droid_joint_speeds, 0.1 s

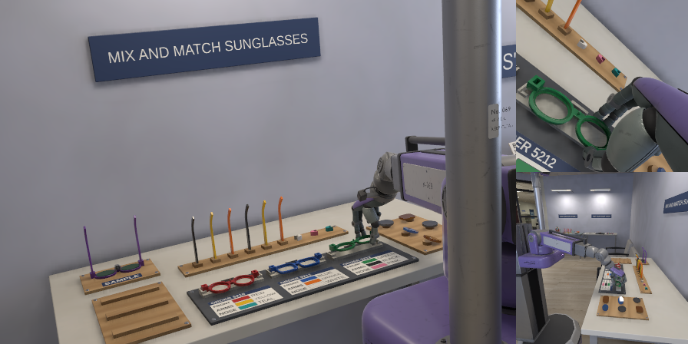R joints 20 82 59 17 -47 -29, 666 -160 33, 1 0 -100, 100 3 1, 35, tips 15 20 122, 24 70 123, 6 69 123, -8 28 65, -17 31 57. Torso joints 699. Base. Camera -443 560 534, 91 -36 -22, -39 -92 -10

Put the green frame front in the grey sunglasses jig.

[0.04, -0.04, -0.001, 0.15, 0.03, -0.03, 0.79, 0.000, 0.000, 0.000, 0.000, 0.000, 0.000, 0.000, 0.000, 0.000, 0.000, 0.000, 0.000, 0.000, 0.000, 0.000, 0.000, 0.000, 0.000, 0.00]
